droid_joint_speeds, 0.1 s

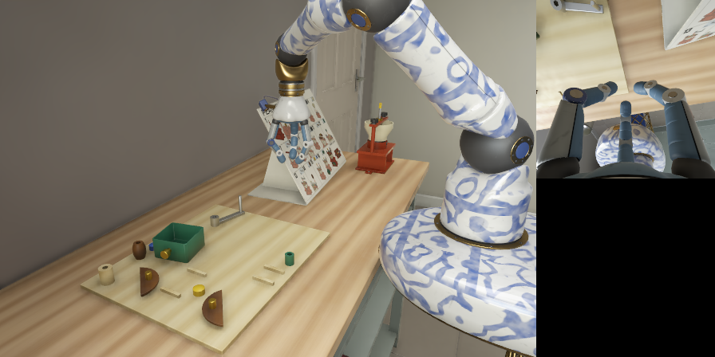R joints -49 45 -80 107 47 71 87, 483 -49 184, 0 0 -100, -69 -73 0, 28, tips 0 -22 146, 19 11 146, -19 11 147. Torso joints 582. Base. Camera 77 779 475, 46 -81 -35, -87 -49 -2

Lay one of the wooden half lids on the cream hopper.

[-0.27, 0.07, 0.27, -0.23, 0.00, -0.04, 0.00, 0.80, 0.000, 0.000, 0.000, 0.000, 0.000, 0.000, 0.000, 0.000, 0.000, 0.000, 0.000, 0.000, 0.00]
